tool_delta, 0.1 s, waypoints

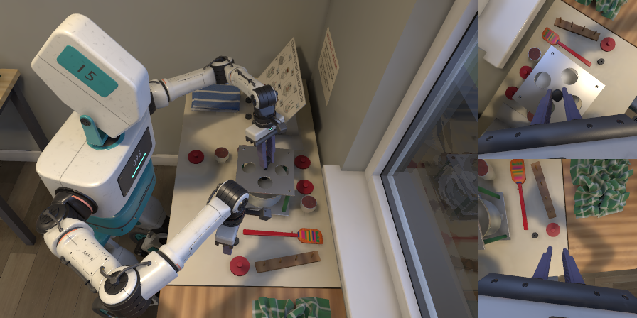R 19 979 461, 0 100 0, -25 0 -97, 26. L 142 978 770, 14 98 -15, -75 0 -66, 25. Base. Camera 1172, 4 78 62, 100 -5 0

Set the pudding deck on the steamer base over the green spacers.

R500500500500500499500 L498500508500500500475 B500500500
